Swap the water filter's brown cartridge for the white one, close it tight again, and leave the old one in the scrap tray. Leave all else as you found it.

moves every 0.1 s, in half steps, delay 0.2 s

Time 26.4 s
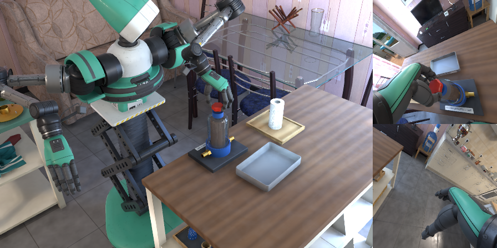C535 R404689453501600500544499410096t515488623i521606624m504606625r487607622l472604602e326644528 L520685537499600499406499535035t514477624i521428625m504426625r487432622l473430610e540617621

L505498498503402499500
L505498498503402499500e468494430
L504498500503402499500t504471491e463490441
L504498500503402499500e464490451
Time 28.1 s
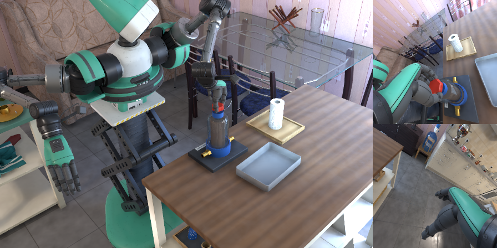C535 R404690453501600500544500410096t515488623i521606624m504606625r487607622l472604602e326644528 L522685537500600500457500410039t515478624i522425626m504423626r487431622l473429610e523607591

L496498500500610500500r500489500l500489500
L497498501500612500500t500507500i500496500m500497500e544510569
L496500503500610500500m500501500e566536578
L496500503498610499500
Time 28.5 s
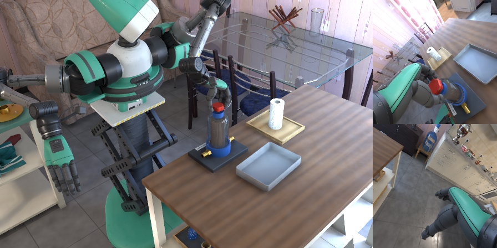C535 R404690453501600500544500410096t515488623i521606624m504606625r487607622l472604602e326644528 L521685536499600500410500456053t515486624i522419626m504417626r487421622l472419610e525604599

L496500503498610499500
L496500503498610499500e554568606
L497500505499610502500
L499502506499608502500
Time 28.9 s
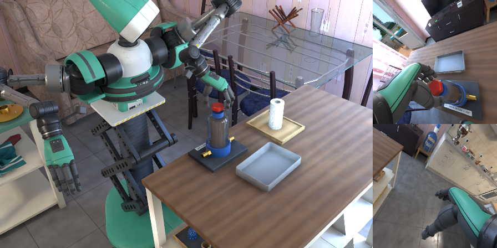C535 R404690453501600500544500410096t515488623i521606624m504606625r487607622l472604602e326644528 L521685537500600501407500536055t515488624i522418626m504418626r487418622l473416610e537613618

L500500504499604502500
L500500504499600502500
L501500503499596502500
L502500501499592502500
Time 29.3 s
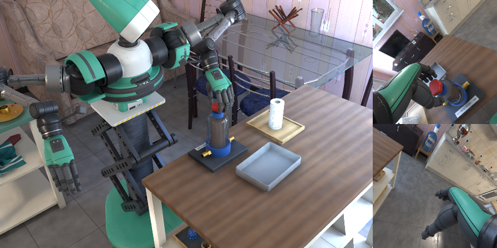C535 R404689453501600500544500410096t515488623i521606624m504606625r487607622l472604602e326644528 L520685538501600501470499596055t515488624i522418626m504418626r487418622l473416610e545633641

L504500502499594502500e513540493
L504500504501598503500e519546476
L504500504501602503500
L504502502501608503500
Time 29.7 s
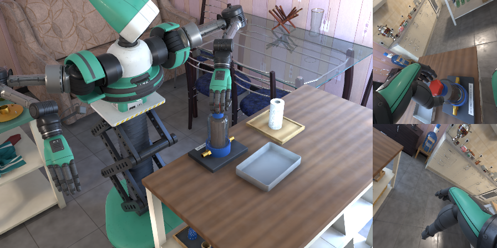C535 R404690453501600500544500410096t515488623i521606624m504606625r487607622l472604602e326644528 L520685538502600500531499595055t515488624i522418626m504418626r487418622l473416610e547639643

L503500499503610504500
L503500499503612504500
L503498499503612504500e500498399
L503500499504610502500
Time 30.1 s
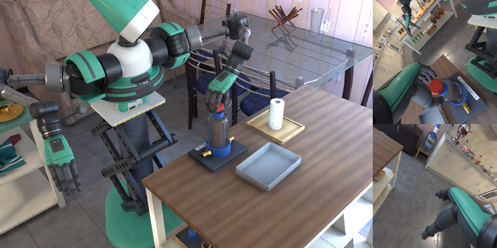C535 R404690453501600500544500410096t515488623i521606624m504606625r487607622l472604602e326644528 L521685539502600499589499545055t515488624i522418626m504418626r487418622l473416610e550644630

L501500498502610501500e483486397
L501498498502612501500
L501498498503612499500e473484417
L499500497503610499500e465450428
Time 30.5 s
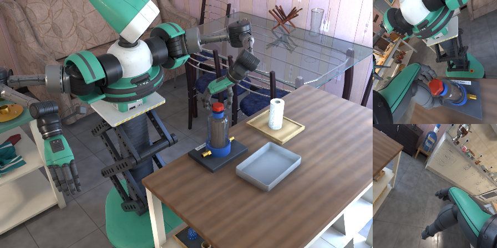C535 R404690453501600500544500410096t515488623i521606624m504606625r487607622l472604602e326644528 L522685538500600499594499465055t515488624i522418626m504418626r487418622l473416610e549643609

L500498496503610499500e449408445
L500498496504610497500e445406459
L501498498504582497500e460438477
L500496500503538499500
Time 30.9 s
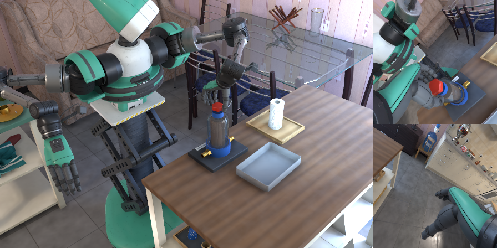C535 R404690453501600500544500410096t515488623i521606624m504606625r487607622l472604602e326644528 L522685538499600499528499404055t515488624i522418626m504418626r487418622l473416610e539628593

hold
hold
hold
hold
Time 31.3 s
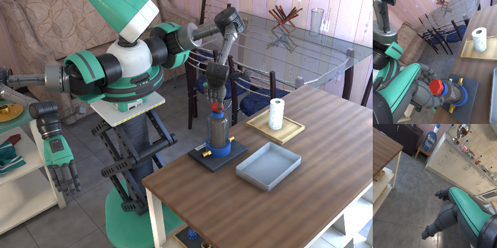C535 R404690453501600500544500410096t515488623i521606624m504606625r487607622l472604602e326644528 L522685537500600500501500400055t515488624i522418626m504418626r487418622l473416610e537625591

L498500499500498500500t500496500i499503500m500504500r500503500l500502500
L500500500500496500500t500490500i499509500m500510500r500509500l500507500
L502500501500490500500t500488500i500512500m500512500r500512500l500510500
L501500503500480500500t500495499i500502499m500502499r500506500l500506499
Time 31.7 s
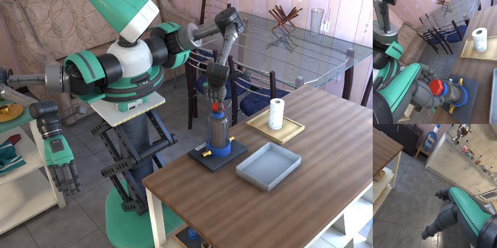C535 R404690453501600500544500410096t515488623i521606624m504606625r487607622l472604602e326644528 L522685537500600500502500400054t515488624i521419626m504419626r487419622l473417610e537625591

L498500504498450499500t501485497i500506498m501503498r500503499l500504500e507500513
L498500504500420500500t503470490i499513496m501507496
L498498504500406500500t505461485i499520495m501511497l500501500e518502536
L497498505499402502500m500512497
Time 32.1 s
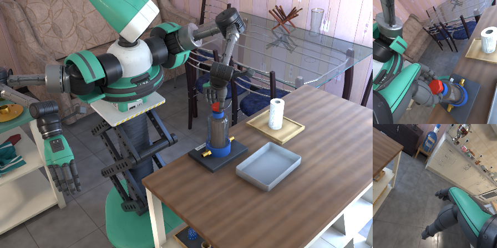C535 R404690453501600500544500410096t515488623i521606624m504606625r487607622l472604602e326643528 L522685538501600500529499404037t515478624i521427625m504425625r487429622l472426609e539626594

L496496507499402502500t504462485i499523494m500515496r500503500l500503500
L495498506499402502500m500516496e533522573
L494498504500402500500l500503500e534534580
L494498504499402502500t503465486i500520494m501514496e531542585
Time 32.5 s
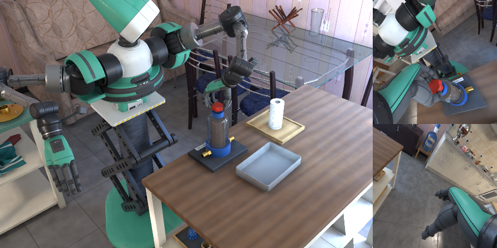C535 R404690453501600500544500410096t515488623i521606624m504606625r487607622l472604602e326644528 L522685538501600500585500448035t516476624i521427625m504425625r487430621l472428609e544628606

L495498502499404502500t503467488i500519495m501512497
L493498501499404502500t502470490i499517496m501511497
L494498499500402500500t502471490i499516496e497498590
L492498498500402500500
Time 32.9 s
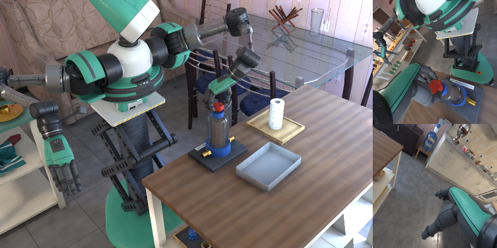C535 R404690453501600500544500410096t515488623i521606624m504606625r487607622l472604602e326644528 L522685539500600500600500508035t515476624i522428625m504426625r487432621l472430609e548634620

L493498496500402500500t502472491i499516496
L495500497500404500500e484488563
L496500496498408499500t502473492i499514497m500510498
L496500496498412499500
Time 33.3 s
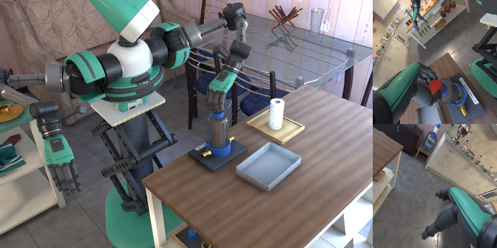C535 R404689453501600500544500410096t515488623i521606624m504606625r487607622l472604602e326644528 L521685539500600501562499579035t515477624i521428625m504426625r487432621l472430609e546633640

L496500496500416500500t503474492i500513497m500509498e495496511
L498500495500416500500t503475492i500512497e505510494
L501500494501412498500t505476493i499511497e507498472
L501500494501406498500i499512497
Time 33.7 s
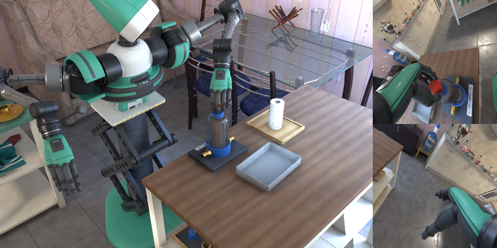C535 R404690453501600500544500410096t515488623i521606624m504606625r487607622l472604602e326644528 L520685538499600500502500600035t513477624i521429625m503426626r487432621l472430609e544632644

L501500494501402498500t504474492i499513497m501510497
L503500495501402498500t504472491i500515496e481434414
L503500495503402499500t504469490i499517496m501513497r500502500l500502500
L504498496504400497500t505468489i499518495e465438397
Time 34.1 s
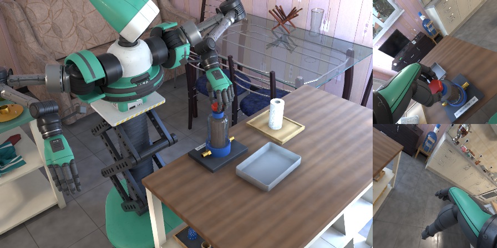C535 R404689453501600500544499410096t515488623i521606624m504606625r487607622l472604602e326644528 L520685537499600499438500578035t514477624i521428625m504426626r487432621l472430609e543623631

L504498496504400497500
L506498496504402497500e461464404
L505498498503402499500t504470491i499517496e457470413
L505498498503402499500t504471491i499516496m500512497
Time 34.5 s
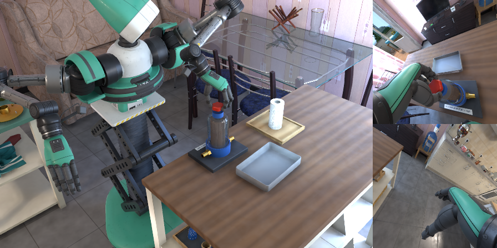C535 R404690453501600500544500410096t515488623i521606624m504606625r487607622l472604602e326644528 L520685537499600499403499526035t515477624i521428625m504426626r487434621l472432609e538614616

L504498500503402499500t503473492i500515497m500511497e467494432
L504500500503402499500t503476493i500514497e467494441
L504498502503404499500t502478494i500513497m501510497e464490451
L504498502502410501500t502479494i499512497
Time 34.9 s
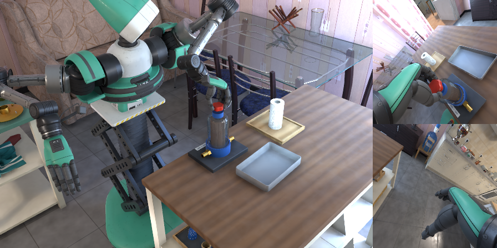C535 R404690453501600500544500410096t515488623i521606624m504606625r487607622l472604602e326644528 L522685537500600499415499447035t515477624i521428625m503426626r487434621l472432609e529610597

L502498501502422501500t502480495i499511497e470490471
L502498501502452501500t502481495e469482482
Lt503477494i499513497
Lt503473492i499515496m500511497
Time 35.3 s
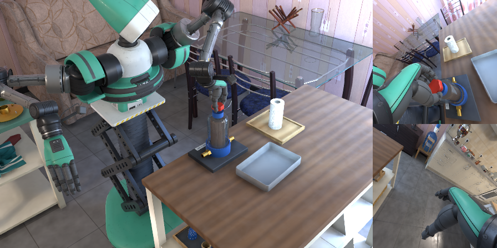C535 R404690453501600500544500410096t515488623i521606624m504606625r487607622l472604602e326644528 L522685537500600500457500410035t515477624i521428625m504426626r487434621l472432609e524609591

Lt503470491i499517496m501512497
Lt502477494i500513497m501509498
L501498498500502500500t501492498i500504499m500503499
L501498498500506500500t500501500i500499500m500500499r500499500l500499500
L499498497500514500500t500502500m500499500r500498500l500498500
